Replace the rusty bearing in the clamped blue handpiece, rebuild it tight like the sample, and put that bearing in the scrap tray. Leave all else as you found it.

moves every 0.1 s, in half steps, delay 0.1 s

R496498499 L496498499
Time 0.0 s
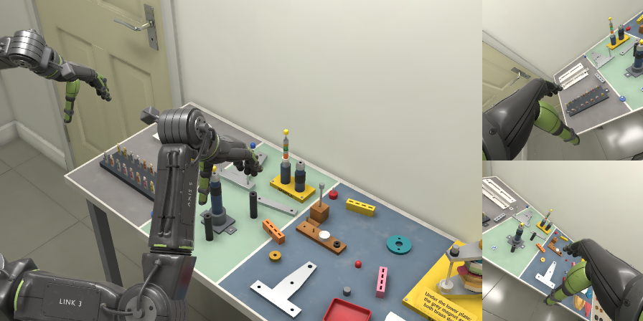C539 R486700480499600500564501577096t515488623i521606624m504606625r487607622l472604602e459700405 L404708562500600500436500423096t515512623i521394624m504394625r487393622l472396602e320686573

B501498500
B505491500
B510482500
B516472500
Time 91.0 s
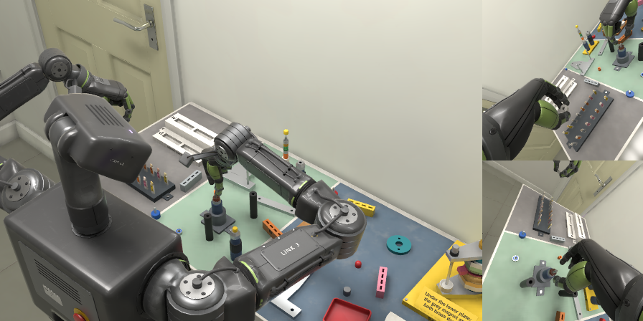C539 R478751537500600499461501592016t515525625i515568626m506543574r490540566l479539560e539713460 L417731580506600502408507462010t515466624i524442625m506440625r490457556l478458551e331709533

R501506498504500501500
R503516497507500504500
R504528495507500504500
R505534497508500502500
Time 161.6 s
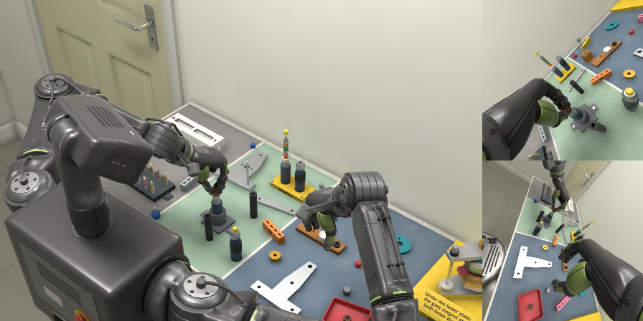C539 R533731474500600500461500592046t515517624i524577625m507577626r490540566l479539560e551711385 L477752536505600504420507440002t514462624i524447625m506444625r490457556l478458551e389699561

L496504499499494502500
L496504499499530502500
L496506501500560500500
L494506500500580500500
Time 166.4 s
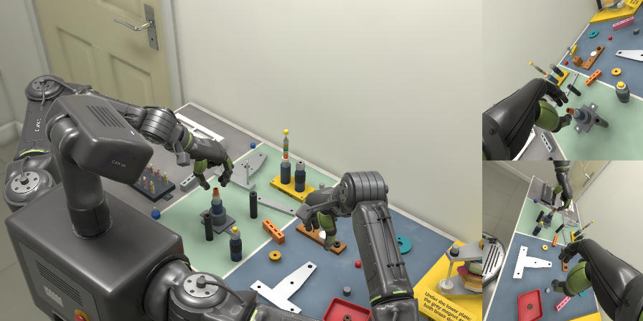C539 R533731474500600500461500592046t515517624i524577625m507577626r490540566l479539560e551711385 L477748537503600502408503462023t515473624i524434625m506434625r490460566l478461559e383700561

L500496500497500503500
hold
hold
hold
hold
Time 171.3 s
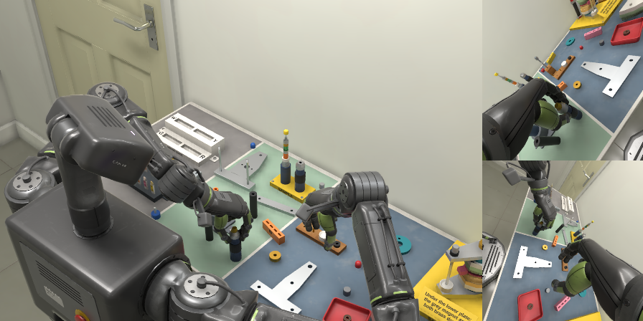C539 R533731474500600500461500592046t515517624i524577625m507577626r490540566l479539560e551711385 L488763506504600502408505462015t515469624i523439625m506438626r490460565l479461559e417704557

Lt500491498i500505499r500500497l501500498
Ll501500498
Lt500489497m499506498r500500497l500500498
Ll500500498
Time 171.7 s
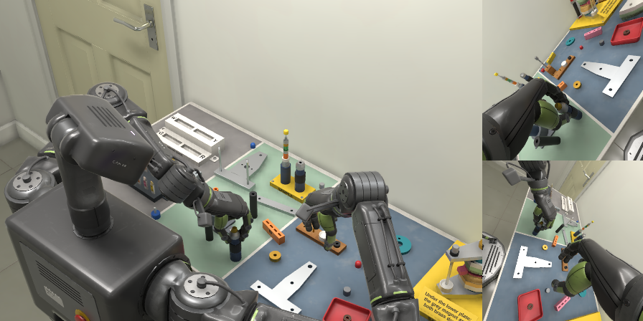C539 R533731474500600500461500592046t515517624i524577625m507577626r490540566l479539560e551711385 L488763506504600502408505462014t515469624i524440625m507438625r490460561l479461555e417704557

Lr500499497l500500498
L498496499t501489497i499505498m500507497l500499498
L498490499
L498482499t501488496r500499499l500499499
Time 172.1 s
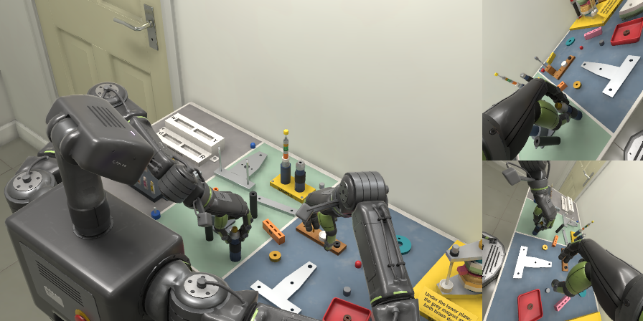C539 R533731474500600500461500592046t515517624i524577625m507577626r490540566l479539560e551711385 L489763506504600502408505462014t515468624i524440625m506438626r490460558l479460552e417704557

L496468499l500499499
L498450499r499499499
L498426499t501487496i499506498m500508497r499499499l500499499
L497408501e487440496
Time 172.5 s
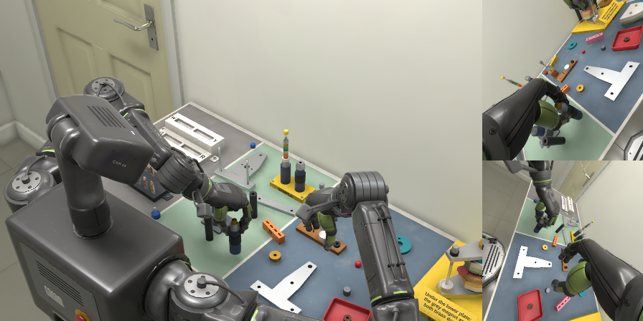C539 R533731474500600500461500592046t515517624i524577625m507577626r490540566l479539560e551711385 L489755506504600502408505462014t515468624i524440625m506438625r490459557l478459551e416701557

L497402503r500498499e483436493
L496404507e477444495
L492428512498494499500e478462495
L490454518498486499500
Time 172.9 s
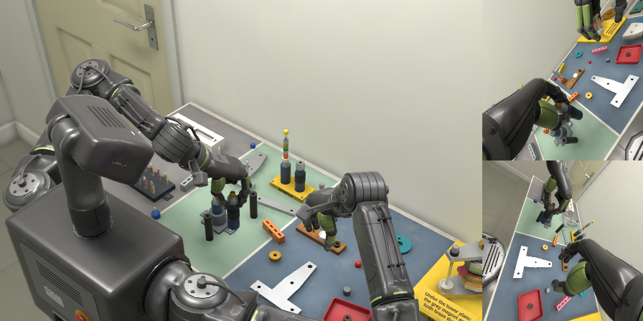C539 R533731474500600500461500592046t515517624i524577625m507577626r490540566l479539560e551711385 L488735507504600502408505461013t515468624i524440625m507438626r490457556l478458551e413688556

L491476516500476500500
L494486513500468500500
L494490511500464500500
L493492510500464500500
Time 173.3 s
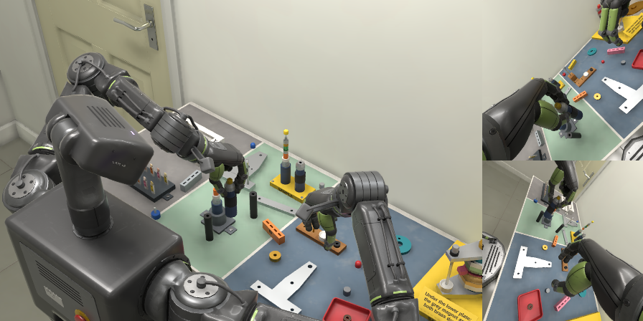C539 R533731474499600500461500592046t515517624i524577625m507577626r490540566l479539560e551711385 L487730511504600502419505441013t515468624i524440625m507438626r490457556l478458551e413682554

L492494512502464501500
L491494514502464501500
L491494514500464500500
L491496514500464500500e516482488
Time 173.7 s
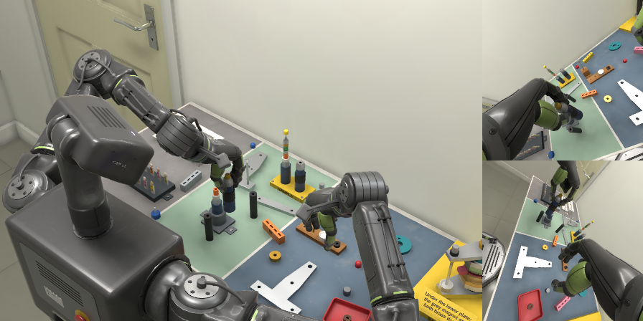C539 R533731474500600500461500592046t515517624i524577625m507577626r490540566l479539560e551711385 L486729514503600504435505424013t515468624i524440625m507438626r490457556l478458551e417680552

L493496517500466500500e512470483
L491496516500466500500e507460479
L491496516500464500500e508460475
L490496518500464500500e508460473
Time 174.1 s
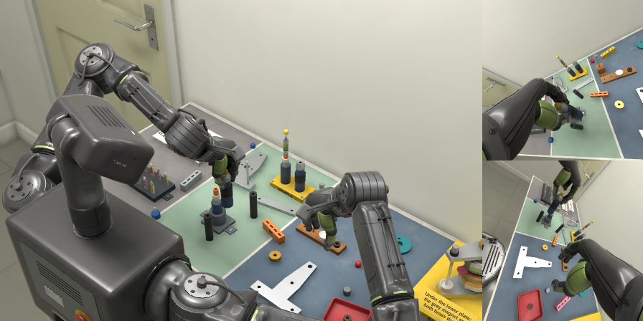C539 R533731474500600500461500592046t515517624i524577625m507577626r490540566l479539560e551711385 L485729517502600504457505410013t515468624i524440625m507438626r490457556l478458551e419674549

L490498518500466500500e506462475
L491498516500466500500e508464473
L490498518500464500500e511466472
L490496518500464500500e511468472
